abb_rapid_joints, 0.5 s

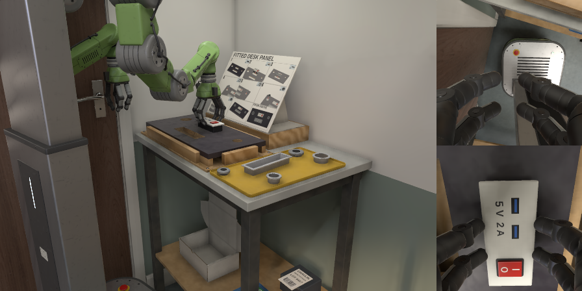R joints -20 2 39 68 124 142 159, 497 -45 87, 0 -1 -100, 97 -24 0, 48, tips 18 -32 146, 18 33 147, -18 32 146, -18 -32 146. L joints -7 -67 64 119 67 -156 164, 242 178 154, 0 0 -100, 0 -100 0, 16, tips 18 16 146, 18 -16 147, -18 -16 147, -18 16 147. Torso joints 795. Base. Camera -514 -1011 448, 70 64 -32, 67 -74 -1
T_ROB_R: MoveAbsJ [-20.3,2.1,39.1,68.4,124.5,141.6,159.0], vmax, fine, tool0;
T_ROB_R: g_MoveTo 48.3;
T_ROB_R: Set_thumb [18.4,-31.6,146.4];
T_ROB_R: Set_index [18.4,32.7,146.5];
T_ROB_R: Set_middle [-18.4,32.4,146.4];
T_ROB_R: Set_ring [-18.4,-32.0,146.2];
T_ROB_L: MoveAbsJ [-7.0,-67.2,63.9,119.0,66.7,-155.8,163.7], vmax, fine, tool0;
T_ROB_L: g_MoveTo 16.4;
T_ROB_L: Set_thumb [18.4,16.2,146.2];
T_ROB_L: Set_index [18.4,-16.2,146.6];
T_ROB_L: Set_middle [-18.4,-16.2,146.6];
T_ROB_L: Set_ring [-18.4,16.2,146.7];
Set_torso [795.1];
Set_base [0.0,0.0,0.0];

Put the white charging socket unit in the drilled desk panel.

T_ROB_R: MoveAbsJ [-20.3,3.0,35.3,69.2,127.7,137.3,162.2], vmax, fine, tool0;
T_ROB_R: g_MoveTo 33.9;
T_ROB_R: Set_thumb [18.4,-16.5,142.7];
T_ROB_R: Set_index [18.4,10.6,140.9];
T_ROB_R: Set_middle [-18.4,10.3,140.6];
T_ROB_R: Set_ring [-18.4,-10.9,140.6];
T_ROB_L: g_MoveTo 16.9;
T_ROB_L: Set_index [18.4,-16.5,146.7];
T_ROB_L: Set_middle [-18.4,-16.5,146.8];
T_ROB_L: Set_ring [-18.4,16.6,146.8];
Set_base [0.1,0.1,0.0];
